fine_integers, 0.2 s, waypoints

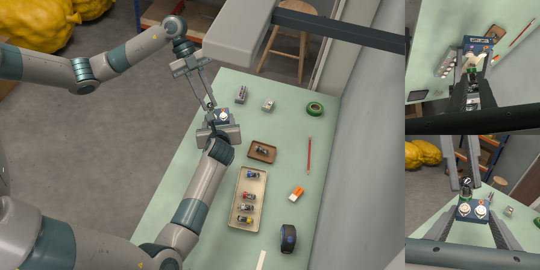R 744 86 965, 43 79 -44, 90 -39 19, 69. L 710 97 1036, 15 -72 -68, 96 -5 27, 20. Camera 275 -699 1942, 30 58 -76, 91 -42 4
74370,8640,96480,-18819,-14030,-13319,6921,71004,9702,103553,18073,15321,-4901,2039

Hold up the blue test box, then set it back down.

74394,8748,96448,-18880,-14031,-13334,5929,70995,9676,103636,18081,15227,-4914,12
